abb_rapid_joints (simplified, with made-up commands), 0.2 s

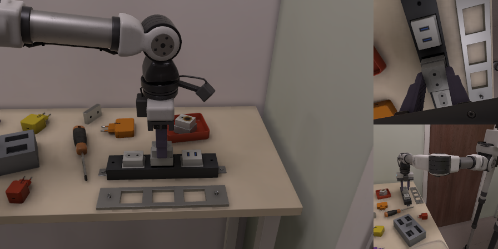R joints -43 94 98 103 88 81 10, 741 -68 67, 1 0 -100, -94 -35 -1, 32. Torso joints 548. Base. Camera 208 -280 474, 81 24 -53, 30 -95 2
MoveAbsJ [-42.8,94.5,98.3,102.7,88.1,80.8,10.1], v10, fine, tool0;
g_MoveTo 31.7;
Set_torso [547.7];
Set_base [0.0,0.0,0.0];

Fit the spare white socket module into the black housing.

MoveAbsJ [-42.7,94.1,98.7,102.6,88.5,80.5,10.1], v30, fine, tool0;
g_MoveTo 0.4;
Set_base [-0.2,0.0,0.0];
